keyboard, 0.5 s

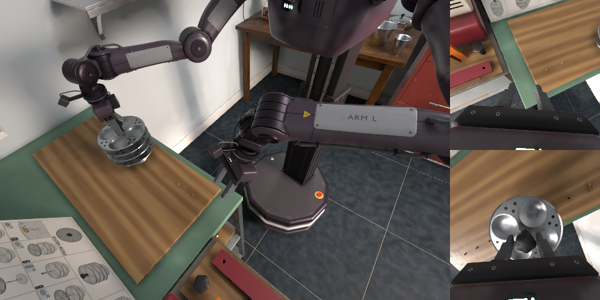R -421 487 533, 1 100 0, -45 0 89, 47. L -53 513 294, -46 86 -20, -39 0 92, 42. Base. Camera 1460, -7 77 63, 100 9 0

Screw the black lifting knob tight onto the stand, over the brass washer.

R> x18
